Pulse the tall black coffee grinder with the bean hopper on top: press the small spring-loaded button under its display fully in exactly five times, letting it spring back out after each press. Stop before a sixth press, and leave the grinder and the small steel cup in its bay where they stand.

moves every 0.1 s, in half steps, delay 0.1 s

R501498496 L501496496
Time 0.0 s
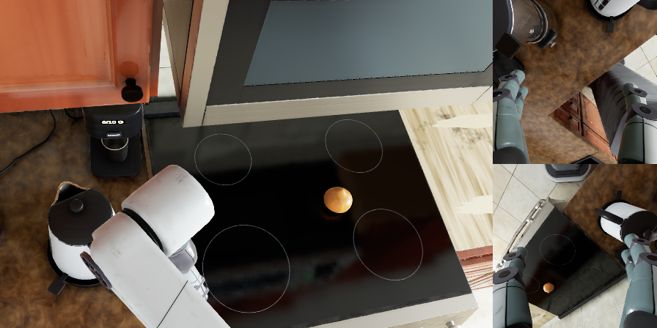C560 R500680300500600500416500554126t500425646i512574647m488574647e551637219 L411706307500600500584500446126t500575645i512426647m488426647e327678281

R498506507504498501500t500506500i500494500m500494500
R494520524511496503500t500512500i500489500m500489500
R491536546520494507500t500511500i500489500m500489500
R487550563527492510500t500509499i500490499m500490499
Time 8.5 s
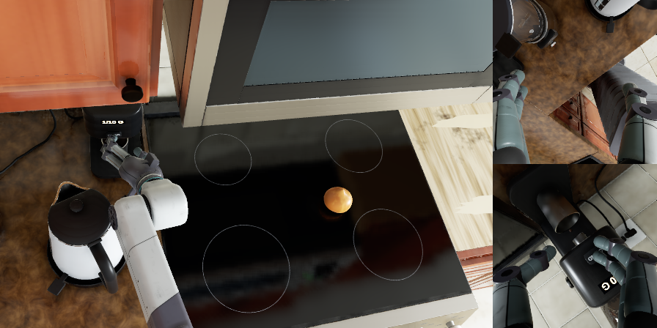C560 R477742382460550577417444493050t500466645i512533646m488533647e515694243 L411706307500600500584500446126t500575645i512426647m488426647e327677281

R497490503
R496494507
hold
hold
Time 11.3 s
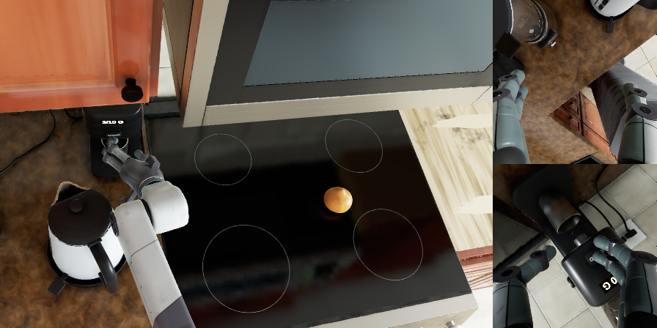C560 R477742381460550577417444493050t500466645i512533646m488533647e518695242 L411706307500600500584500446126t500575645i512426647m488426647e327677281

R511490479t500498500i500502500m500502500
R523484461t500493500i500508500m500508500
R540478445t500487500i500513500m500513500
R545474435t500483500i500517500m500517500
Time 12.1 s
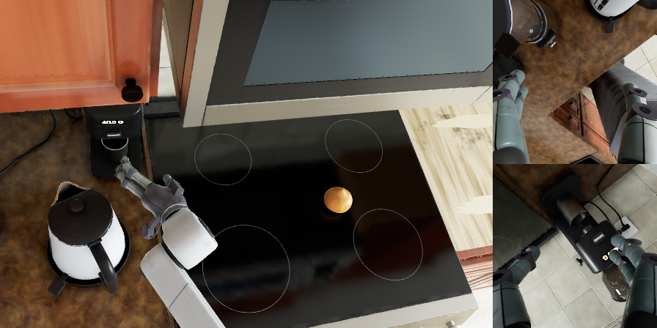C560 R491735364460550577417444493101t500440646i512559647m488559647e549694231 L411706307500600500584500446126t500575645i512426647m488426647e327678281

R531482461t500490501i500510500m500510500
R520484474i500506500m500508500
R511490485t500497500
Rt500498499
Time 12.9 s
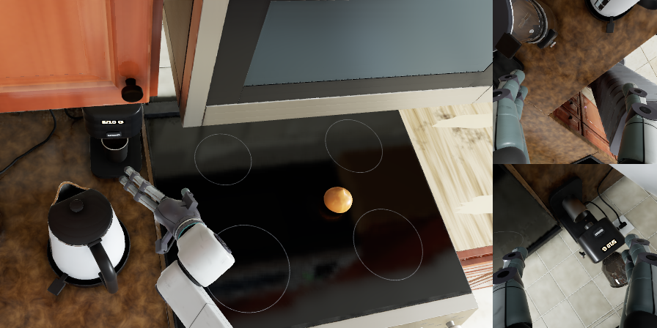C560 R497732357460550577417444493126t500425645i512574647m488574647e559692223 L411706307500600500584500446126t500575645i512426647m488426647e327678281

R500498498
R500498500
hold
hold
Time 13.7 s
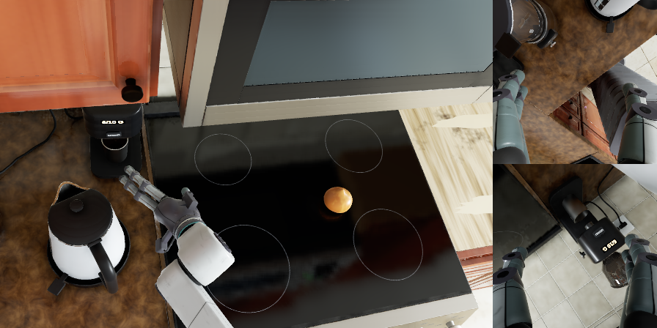C560 R497732357460550577417444493126t500425645i512574647m488574647e559692224 L411706307500600500584500446126t500575645i512426647m488426647e327678281

hold
hold
hold
hold
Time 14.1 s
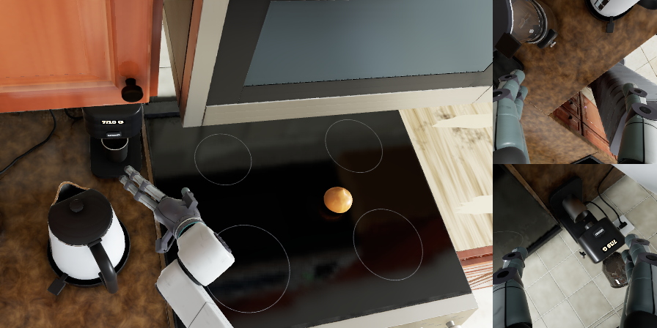C560 R497732357460550577417444493126t500425645i512574647m488574647e559692224 L411706307500600500584500446126t500575645i512426647m488426647e327678281

hold
hold
hold
hold
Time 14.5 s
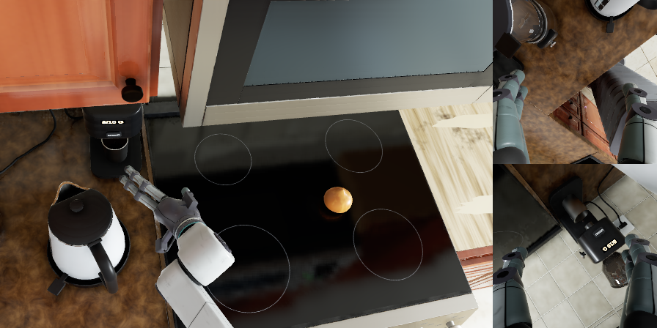C560 R497732357460550577417444493126t500425645i512574647m488574647e559692224 L411706307500600500584500446126t500575645i512426647m488426647e327678281

hold
hold
hold
hold
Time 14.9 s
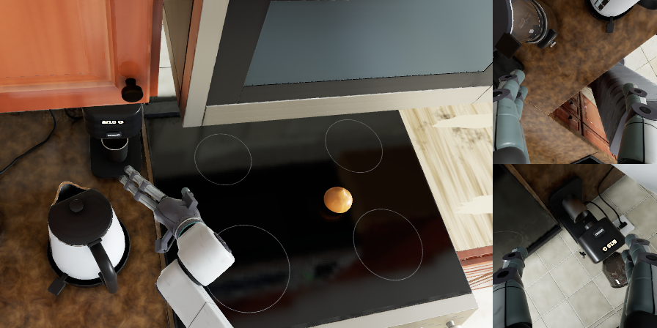C560 R497732357460550577417444493126t500425645i512574647m488574647e559692224 L411706307500600500584500446126t500575645i512426647m488426647e327678281

hold
hold
hold
hold
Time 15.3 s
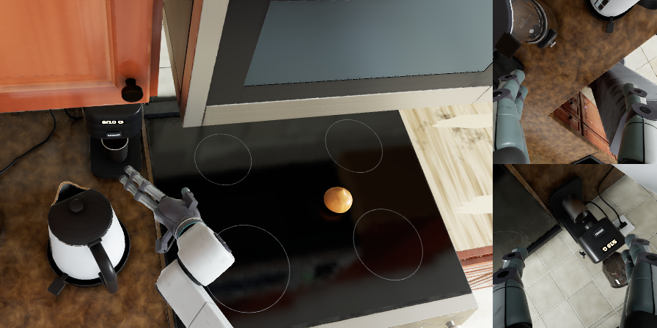C560 R497732357460550577417444493126t500425645i512574647m488574647e559692224 L411706307500600500584500446126t500575645i512426647m488426647e327678281

hold
hold
hold
hold
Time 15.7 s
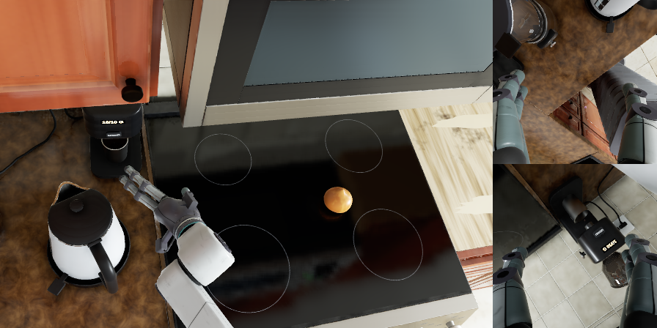C560 R497732357460550577417444493126t500425645i512574647m488574647e559692224 L411706307500600500584500446126t500575645i512426647m488426647e327678281

hold
hold
hold
hold
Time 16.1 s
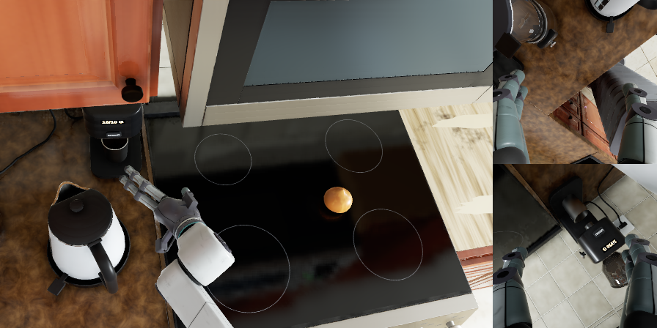C560 R497732357460550577417444493126t500425645i512574647m488574647e559692224 L411706307500600500584500446126t500575645i512426647m488426647e327678281

hold
hold
hold
hold
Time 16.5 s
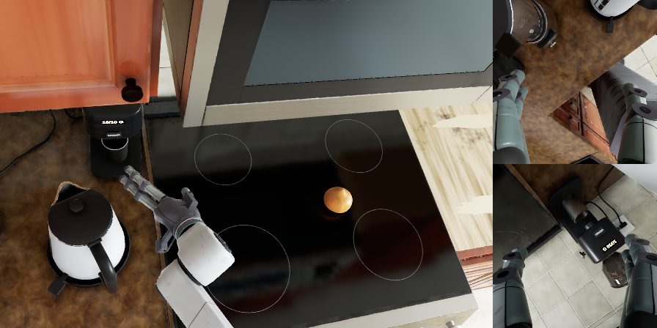C560 R497732357460550577417444493126t500425645i512574647m488574647e559692224 L411706307500600500584500446126t500575645i512426647m488426647e327678281

hold
hold
hold
hold
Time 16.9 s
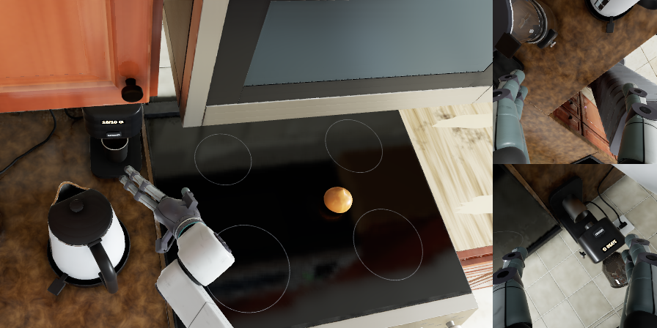C560 R497732357460550577417444493126t500425645i512574647m488574647e559692224 L411706307500600500584500446126t500575645i512426647m488426647e327678281

hold
hold
hold
hold
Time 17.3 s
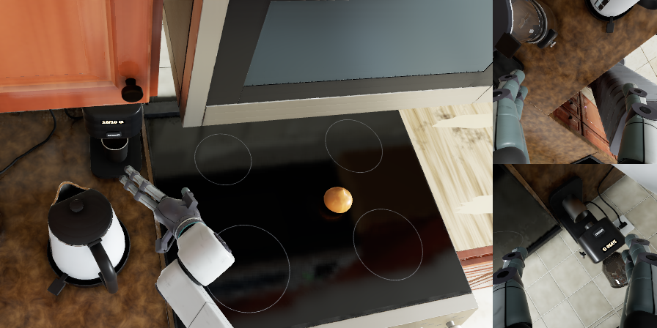C560 R497732357460550577417444493126t500425645i512574647m488574647e559692224 L411706307500600500584500446126t500575645i512426647m488426647e327678281

done
